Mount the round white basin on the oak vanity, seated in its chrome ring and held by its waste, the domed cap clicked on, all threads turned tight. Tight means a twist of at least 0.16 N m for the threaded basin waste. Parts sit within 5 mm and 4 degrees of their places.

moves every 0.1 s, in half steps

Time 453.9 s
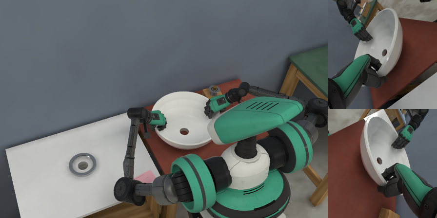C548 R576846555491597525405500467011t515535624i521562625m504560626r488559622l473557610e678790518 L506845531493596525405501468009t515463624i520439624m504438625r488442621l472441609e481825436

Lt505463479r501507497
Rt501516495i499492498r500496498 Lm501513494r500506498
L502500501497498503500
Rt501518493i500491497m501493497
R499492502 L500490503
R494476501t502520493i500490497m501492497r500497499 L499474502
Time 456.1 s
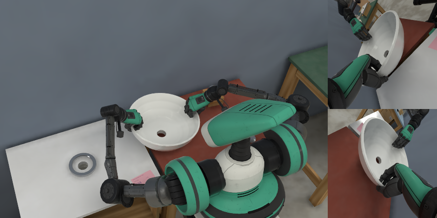C548 R548837546492597523405500468005t518533624i521554623m504553623r488554621l473557610e655791522 L477837522493597524405501468007t518465624i520443623m505443624r488446620l472440609e467819429

Rt502539480i499488494m501495498 B496518499
Rt503539479 B499509499
Rt503540478i500486493 Lr500501500 B500510499
Rt503541478m500495497 B500519499
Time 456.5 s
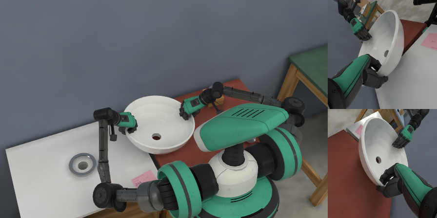C548 R544838543492597523405500468005t518533624i521554623m505553623r488554621l473557610e650791518 L473837519493597524405500469007t518465624i520443623m505443623r488446620l472440609e462819426

Rt503541477r500496499 B500529500
Rm500495497 Lr500501500 B500539501
Lr500499500 B500547501
B500553500
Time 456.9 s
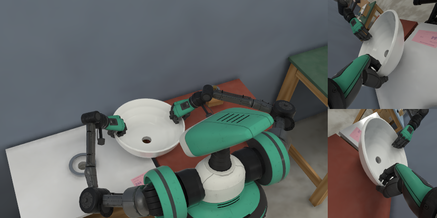C548 R529837536492597524405500468005t519533624i523553623m505553623r488554621l473557610e636791512 L458837512493597524405501468007t517465624i520443623m505443623r488446620l472440609e448819419

B500558500
Lr500502500 B500563500
R489478488 B500566500
B500568500
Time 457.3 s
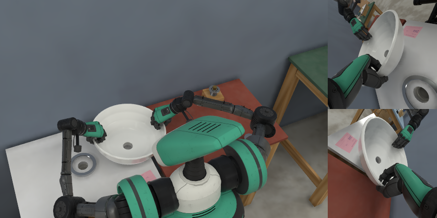C548 R506837526491597524405499468005t519533624i523553623m505553623r488554621l473557610e614791502 L435837502493597524405501469007t517465624i520443623m505443623r488446620l472440609e425819409

Lr500498500 B500568500
L514478499r500497501 B500565500
Lr500498500 B500561500
Lr500502499 B500557500
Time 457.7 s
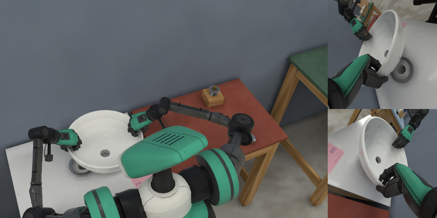C548 R481837515492597524405500468005t519533624i523553623m505553623r488554621l473557610e589791491 L411837491493597524405501468007t517465624i520443623m505443623r488444621l472440609e401819398

B500551499
Lr500503499 B500543500
B500535500
B500526500
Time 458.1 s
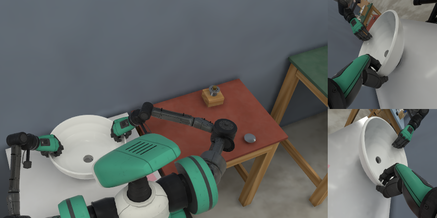C548 R464837507492597524405500468005t519533624i523553623m505553623r488554621l473557610e572791483 L393837483493597524405501468007t517465624i520443623m505443623r488446620l472440609e384819390

Lr500500501 B500515500
hold
Lr500499500
Lr500497501
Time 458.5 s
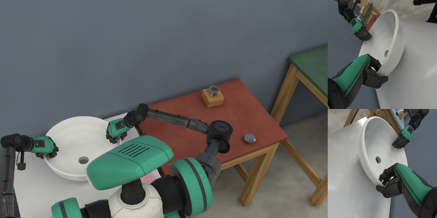C548 R461837505492597524405500468005t519533624i523553623m505553623r488554621l473557610e569791482 L390837481493597524405501468007t517465624i520443623m505443623r488446621l472440609e381819389

hold
Lr500501500
Lr500502499
hold
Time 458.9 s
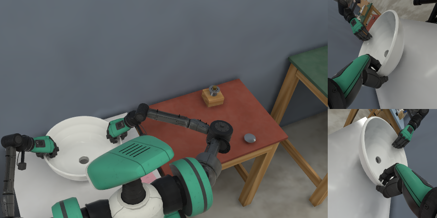C548 R461837505492597524405500468005t519533624i523553623m505553623r488554621l473557610e569791482 L390837481493597524405501468007t518465624i520443623m505443623r488445621l472440609e381819389

hold
R473480488 L495482496
R456484487 L478484495
R460484485 L481484495
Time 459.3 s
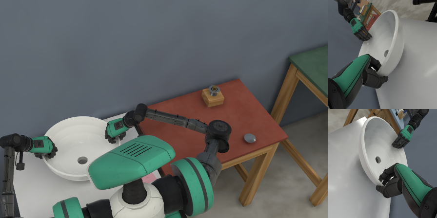C548 R458838505491597523405499468005t519533624i523553623m505553623r488554621l473557610e566792483 L388837481493597524405501468007t518465624i520443623m505443623r488446620l472440609e380818388

R478480489
hold
hold
R496474486505500497500 L517484496506500499500
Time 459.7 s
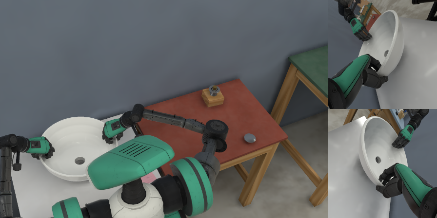C548 R457838505491597524405499468005t519533624i523553623m505553623r488554621l473557610e565792483 L386837481493597524405501468007t518465624i520443623m505443623r488446620l472440609e380818388

R497472482511500493500 L518494491511500496500
R497474482511500493500 L518498491511500496500
R496478483508500494500 L518496491508500496500
R496484486507500495500 L517494496
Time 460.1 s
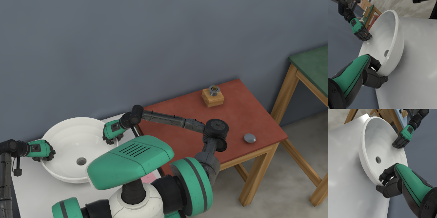C548 R458838504495596529405505468005t519533624i523553623m505553623r488554621l473557610e565791483 L387841480496596529405506468007t517465624i520443623m505443623r488446620l472440609e381821384

R495490488 L513498497503500500500
R497500495 L504502501
R498506499 L499506502
R500506500 L497502500
